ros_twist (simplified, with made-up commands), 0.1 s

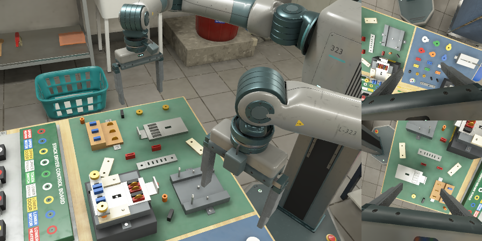R 478 -508 180, 0 8 -100, 96 -29 -2, 128. L 684 -10 293, 0 0 -100, 0 100 0, 128. Base. Camera 1069 154 845, -58 -48 -66, -67 74 5

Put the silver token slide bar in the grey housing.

right_twist: {linear: {x: 0.036, y: 0.011, z: 0.006}, angular: {x: -0.13, y: 0.02, z: -0.31}}
right_gripper: {position: 0.128}
left_twist: {linear: {x: 0.000, y: 0.000, z: 0.000}, angular: {x: 0.00, y: 0.00, z: 0.00}}
left_gripper: {position: 0.128}
cmd_vel: {linear: {x: 0.000, y: 0.000}, angular: {z: 0.00}}
